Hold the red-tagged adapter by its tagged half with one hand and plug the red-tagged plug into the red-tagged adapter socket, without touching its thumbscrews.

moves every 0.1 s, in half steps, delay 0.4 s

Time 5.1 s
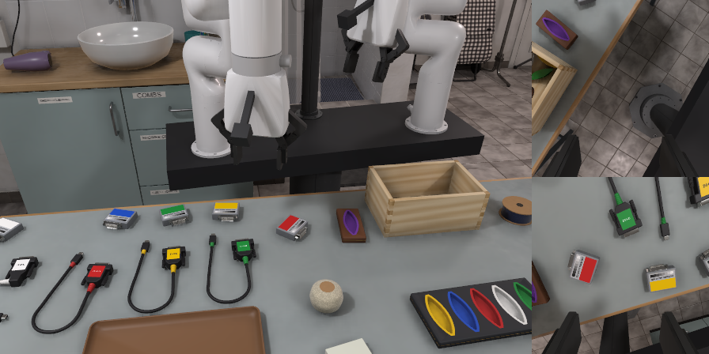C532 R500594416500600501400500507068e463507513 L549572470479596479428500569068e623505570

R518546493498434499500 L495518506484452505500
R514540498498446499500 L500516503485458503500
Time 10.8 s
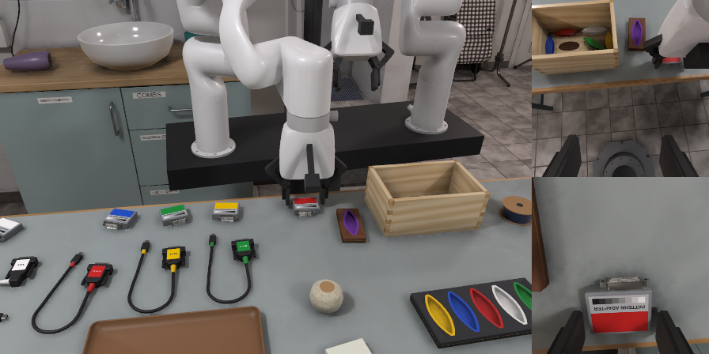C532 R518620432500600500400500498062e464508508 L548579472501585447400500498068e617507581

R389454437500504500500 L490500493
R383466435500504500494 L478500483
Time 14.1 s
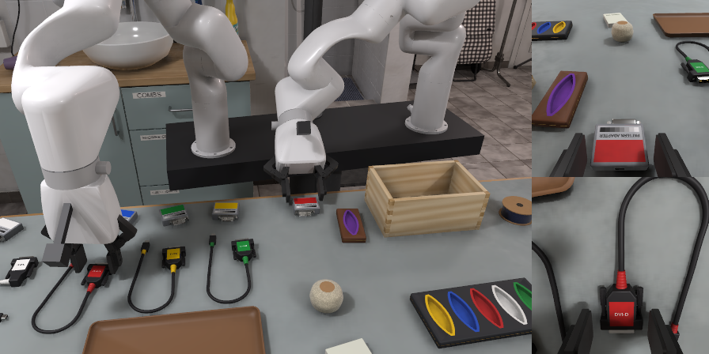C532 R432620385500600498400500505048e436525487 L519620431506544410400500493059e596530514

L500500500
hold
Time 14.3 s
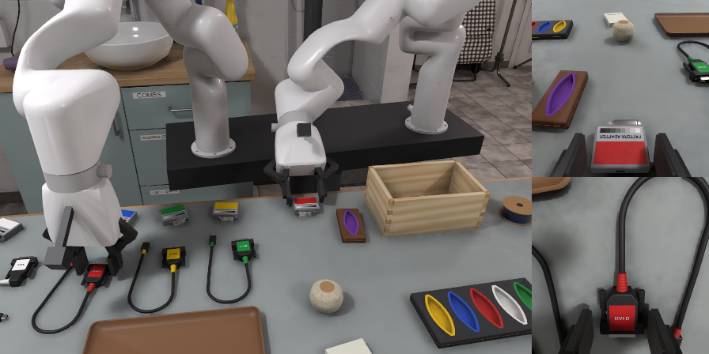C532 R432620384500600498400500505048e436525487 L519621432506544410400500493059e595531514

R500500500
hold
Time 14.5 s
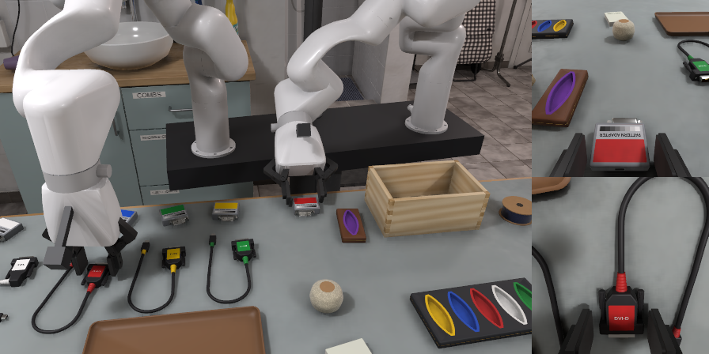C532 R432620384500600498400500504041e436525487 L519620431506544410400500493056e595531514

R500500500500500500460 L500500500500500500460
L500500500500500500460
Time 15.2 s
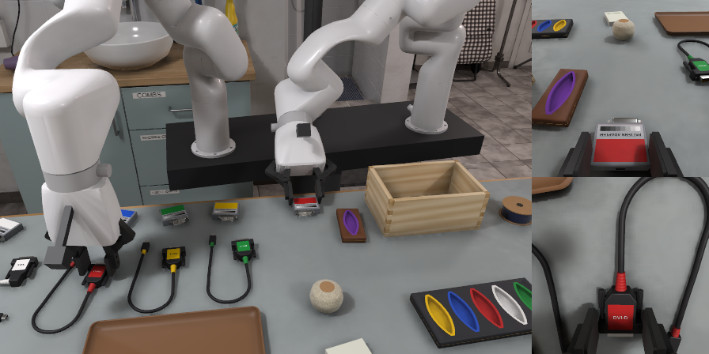C532 R432620384500600498400500504038e436525487 L519620432506544410400500493049e595531514

R508414503e510478523
R511404506e512478524
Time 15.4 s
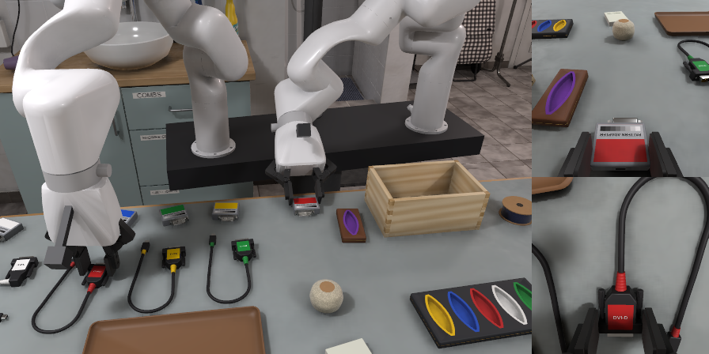C532 R432620385500600498400500504038e436525487 L519620432506544410400500493049e595531514

R515398507
R520402507
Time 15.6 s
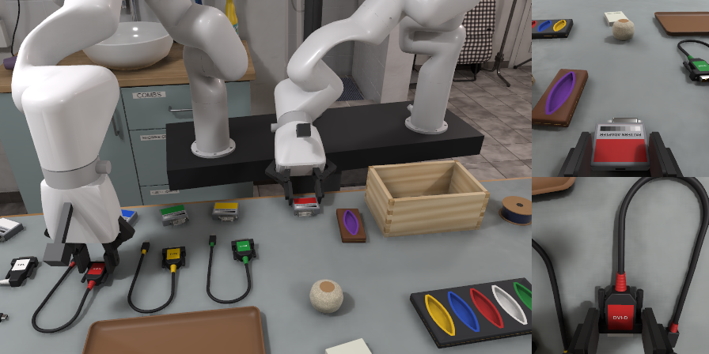C532 R432615385500600497400500504038e437523489 L519620432506544410400500493049e595531514

R520414507
R514440508
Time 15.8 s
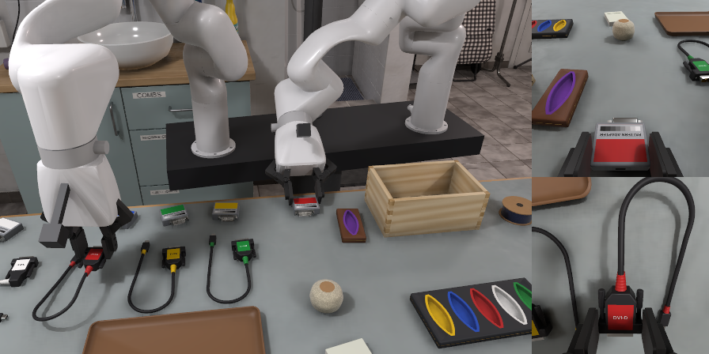C532 R433606385499600497400500504038e439520492 L519620432506544410400500493049e595531514

R509470505
hold
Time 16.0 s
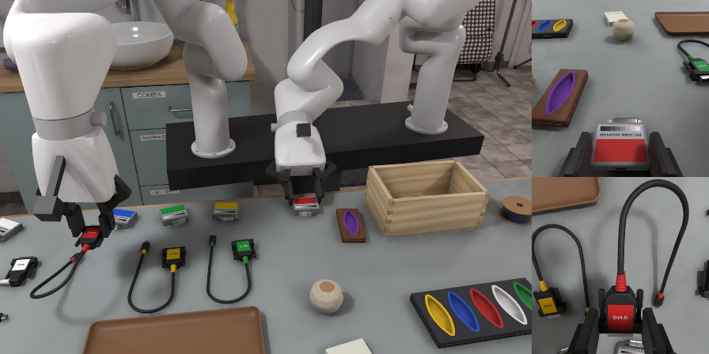C532 R435595386499600497400500504038e441518494 L519620432506544410400500493049e595531514

hold
hold
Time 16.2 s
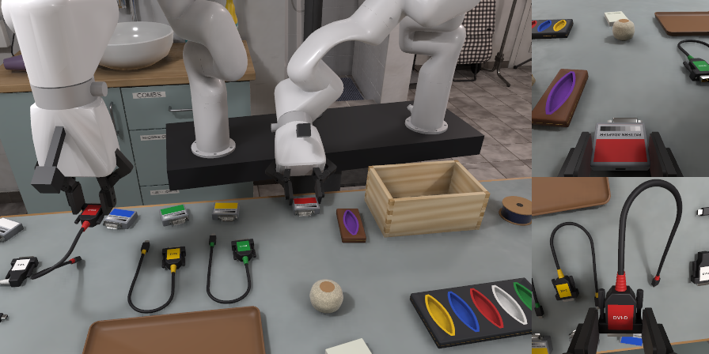C532 R436587387500600497400500504038e442517495 L519620432506544410400500493049e595531514

hold
R504480501
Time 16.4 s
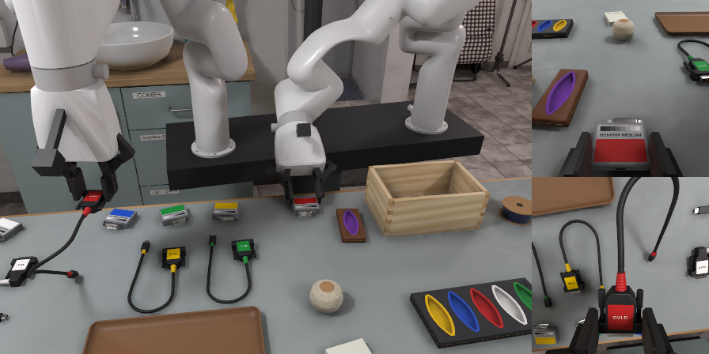C532 R437585387500600497400500504038e443517495 L519620432506544410400500493049e595531514

R513460503
R530434508
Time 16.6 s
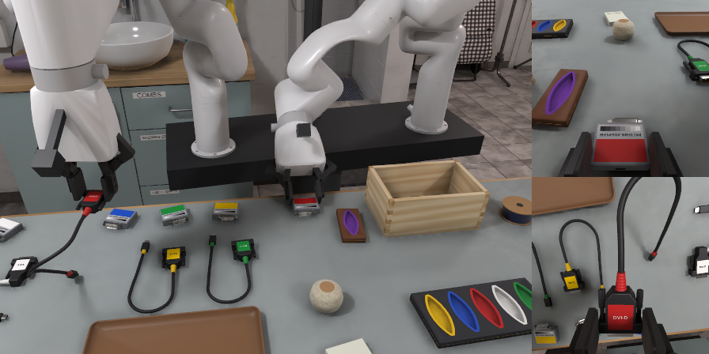C532 R437585387500600498400500504038e443517495 L519620432506544410400500493049e595531514

R551426516500498500500
R576420523500496500500
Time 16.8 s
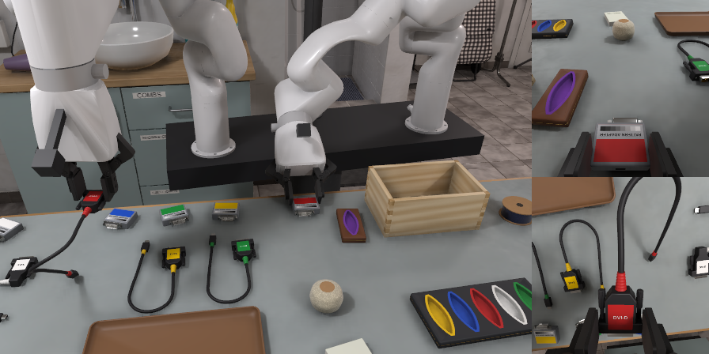C532 R437585387500600498400500504038e443517495 L519620432506544410400500493049e595531514

R602422528
R620440534503496500500
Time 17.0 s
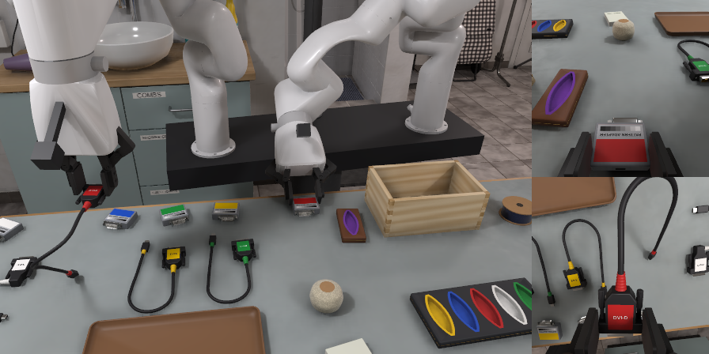C532 R439579387500600497400500504038e445516496 L519620432506544410400500493049e595531514

R625456538502496501500
R631476540500496500500
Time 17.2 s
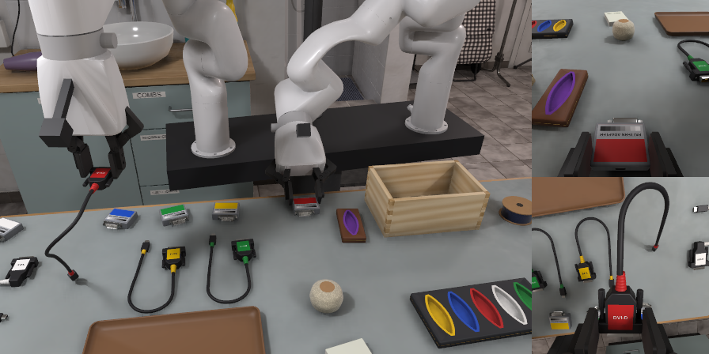C532 R444571389500600497400500503038e448513499 L519620432506544410400500493049e595531514

R635492541500496500500e527490521
R632512539500496500500
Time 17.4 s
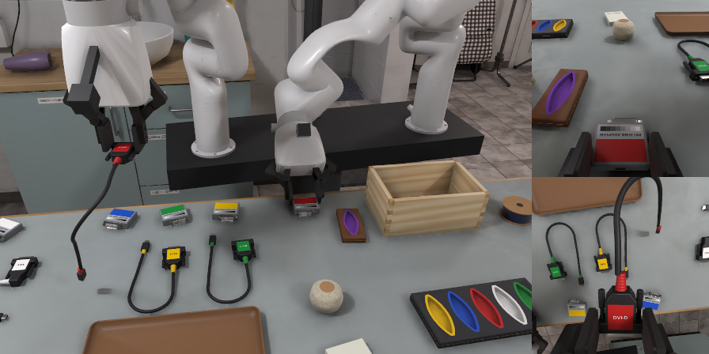C532 R456564392500600497400500502038e452512501 L519620432506544410400500493049e595531514

R628532538501496498500
R622554538501496498500
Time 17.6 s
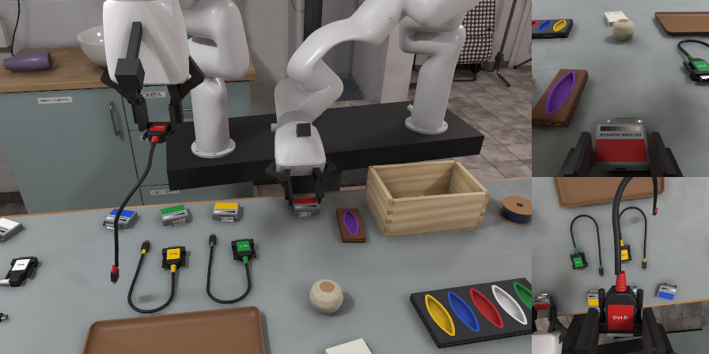C532 R469560396500600497400500500038e456510503 L519620432506544410400500493049e595531514

R612572535500496500500
R592596531500496500500
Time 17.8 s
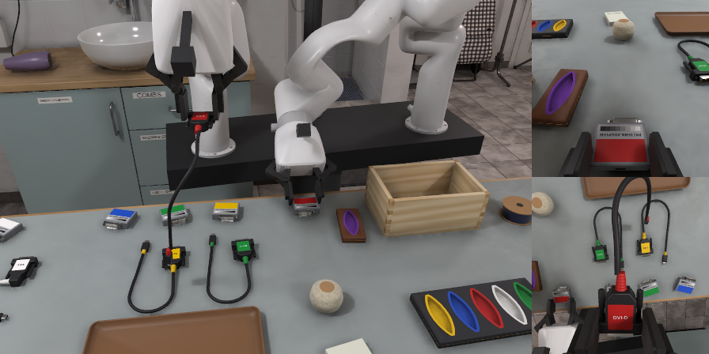C532 R484559401500600497400499499038e458509505 L519620432506544410400500493049e595531514

R572612525498496499500
R549622522
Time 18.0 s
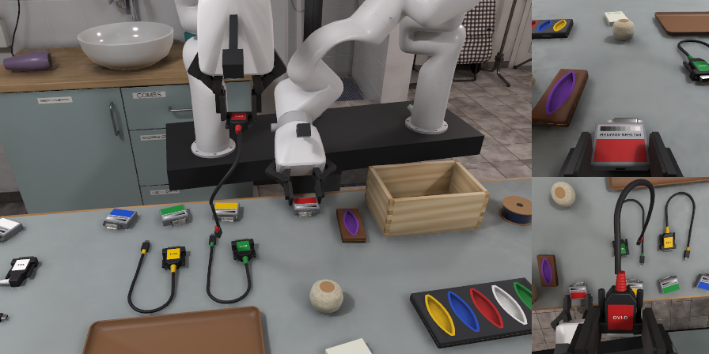C532 R497563405500600498400500498038e461509506 L519620432506544410400500493049e595531514

R532620517498498499500
R516612512498496499500e491510475
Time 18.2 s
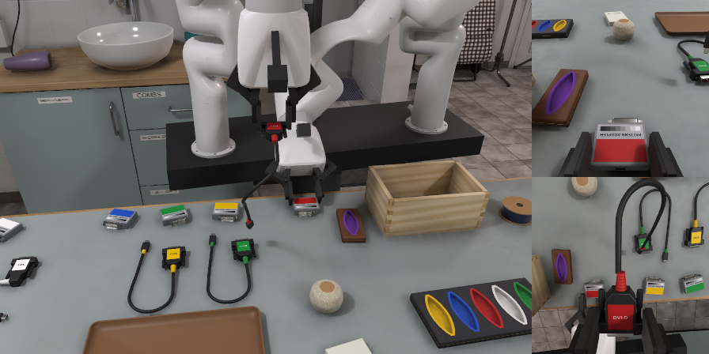C532 R508572408500600498400500496038e462509505 L519620432506544410400500493049e595531514

R507600510e488512473
R501584508498498499500
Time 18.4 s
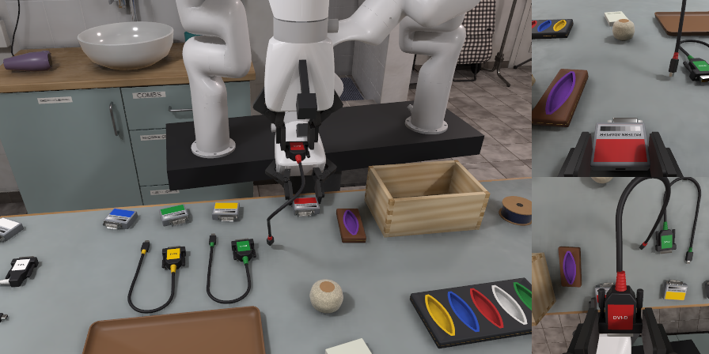C532 R516587411500600498400500495038e463510504 L519620432506544410400500493049e595531514

R500570507
R498554506
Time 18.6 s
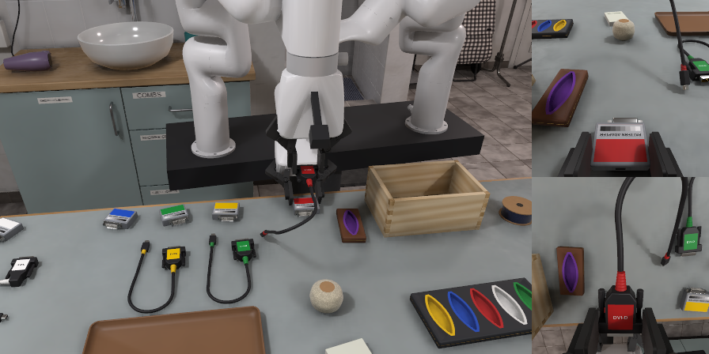C532 R518596413500600498400500494038e462511501 L519620432506544410400500493049e595531514

R499540504498498499500
R499520502
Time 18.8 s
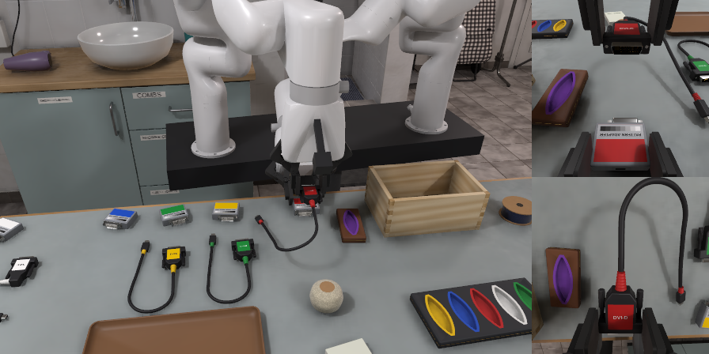C532 R519606414500600498400500493038e461512498 L519620432506544410400500493049e595531514

hold
hold
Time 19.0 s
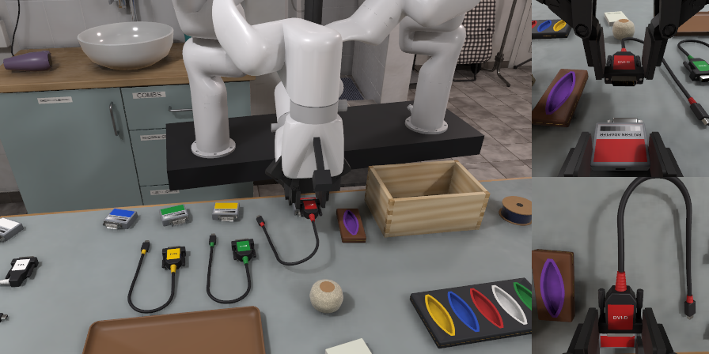C532 R519613415500600498400500493038e461513496 L519620432506544410400500493049e595531514

hold
R500500500
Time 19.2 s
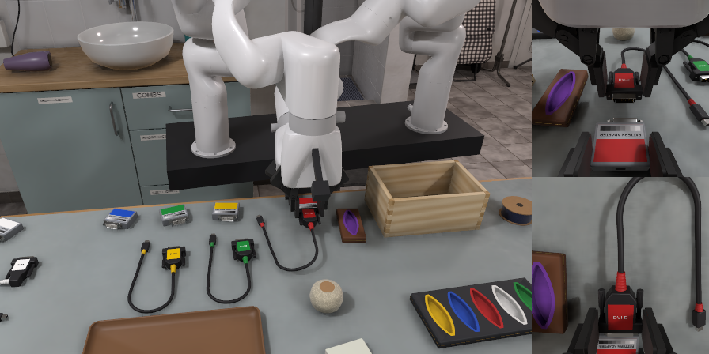C532 R519617415500600498400500492038e461514495 L519620432506544410400500493049e595531514

hold
hold
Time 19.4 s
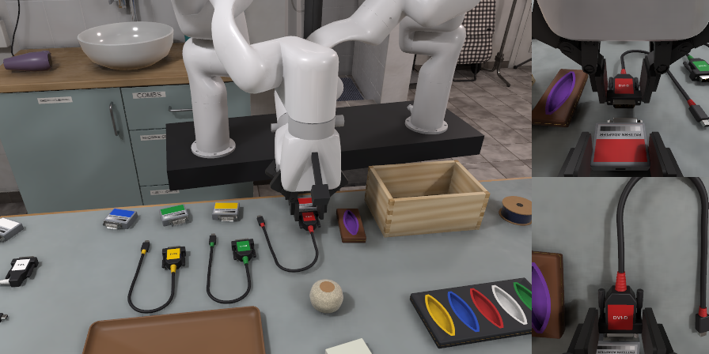C532 R519617415501600497400500492038e461514495 L519620432506544410400500493049e595531514

R500502500
hold
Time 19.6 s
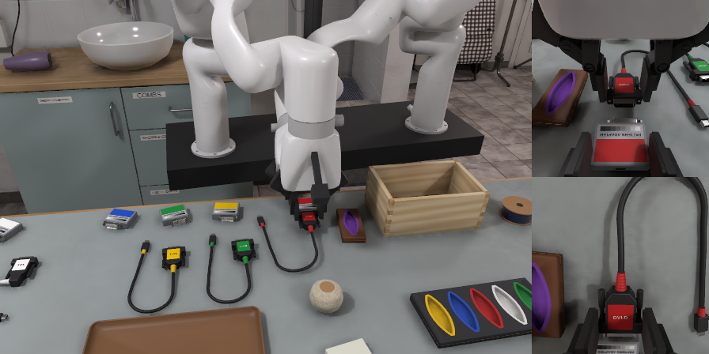C532 R519617415501600498400500492038e461514495 L519620432506544410400500493049e595531514

hold
hold
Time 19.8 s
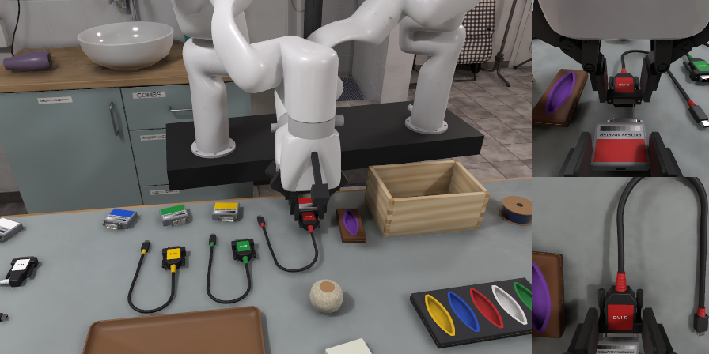C532 R519617415501600498400500492038e461514495 L519620432506544410400500493049e595531514

R500506500499500502500
R500514503
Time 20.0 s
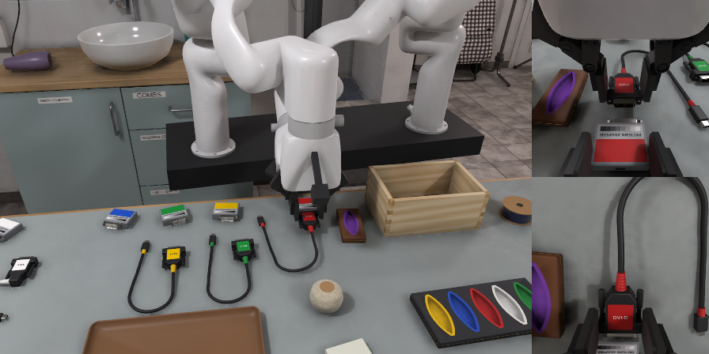C532 R519617415501600498400500492038e461514495 L519620432506544410400500493049e595531514

R500516507
R498510506
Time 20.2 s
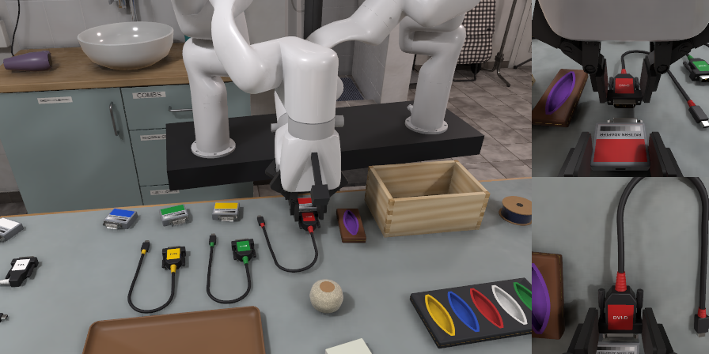C532 R519617415501600498400500492038e461514495 L519620432506544410400500493049e595531514

R499504504
R498502506
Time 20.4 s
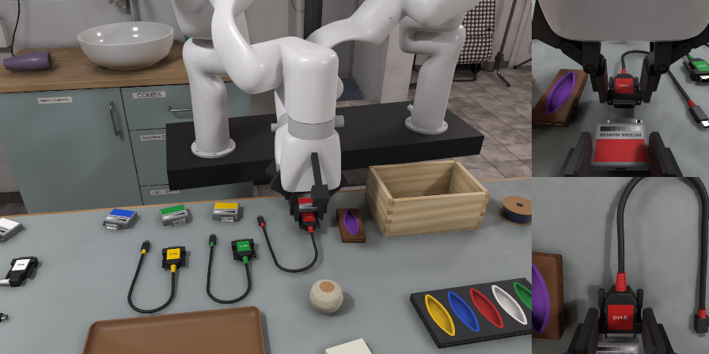C532 R519618415500600497400500492038e461514495 L519620432506544410400500493049e595531514

R500500507
R500500507
